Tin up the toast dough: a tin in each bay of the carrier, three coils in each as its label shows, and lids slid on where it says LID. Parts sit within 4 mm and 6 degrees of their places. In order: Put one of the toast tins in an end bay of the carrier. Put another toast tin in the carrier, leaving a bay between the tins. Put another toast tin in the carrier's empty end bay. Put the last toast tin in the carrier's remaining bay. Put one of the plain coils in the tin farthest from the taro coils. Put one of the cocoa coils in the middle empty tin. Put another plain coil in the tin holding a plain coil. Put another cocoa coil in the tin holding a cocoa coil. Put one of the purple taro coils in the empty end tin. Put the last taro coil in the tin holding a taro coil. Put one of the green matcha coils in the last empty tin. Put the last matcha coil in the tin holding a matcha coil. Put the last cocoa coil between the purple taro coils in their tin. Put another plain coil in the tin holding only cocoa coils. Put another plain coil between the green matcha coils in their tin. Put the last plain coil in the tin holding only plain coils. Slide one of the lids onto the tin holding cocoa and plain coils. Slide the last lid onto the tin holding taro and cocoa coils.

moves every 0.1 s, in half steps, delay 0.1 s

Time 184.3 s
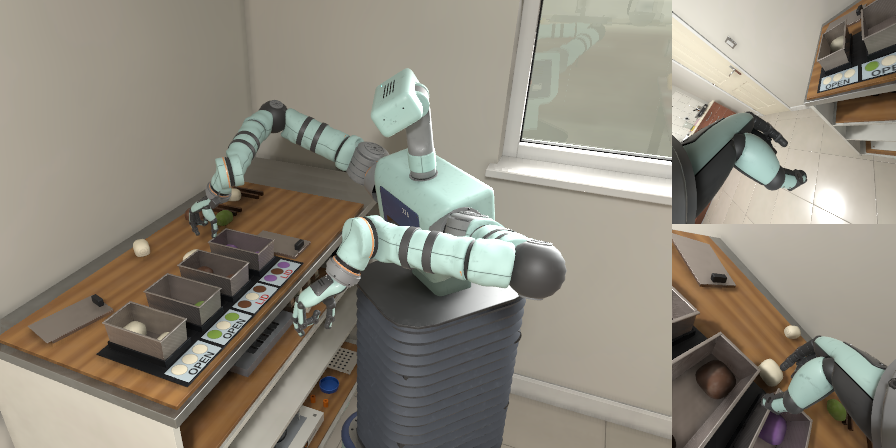C528 R412680577503600495408505540025t512513605i512565605m505536562e455620637 L488667459500600500591500541026t513487605i512435605m506463562e578620435

R504498605509500519500
R505498604507500518500
R505498604507502518500
R504498602507502518500
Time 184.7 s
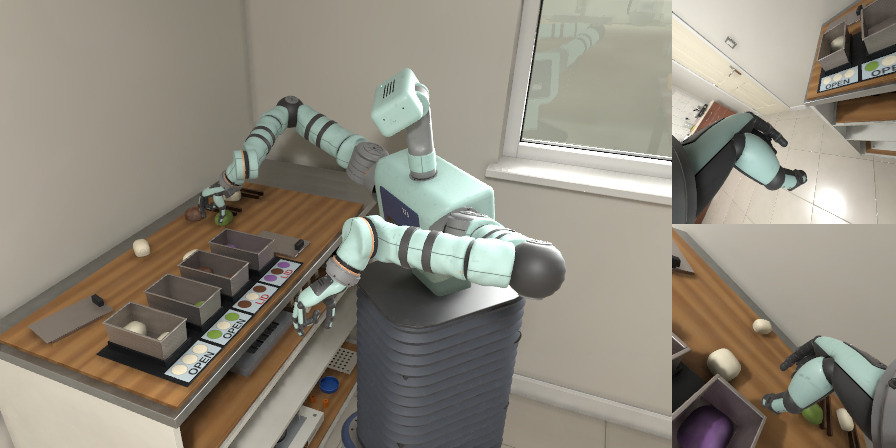C528 R412680600489599500409490540025t512513605i512565605m505536562e465622656 L488667459500600500591500541026t513487605i512435605m506463562e578620435

R504498602509500519500
R505498604509500519500
R505502604507500518500
R504504602507500518500
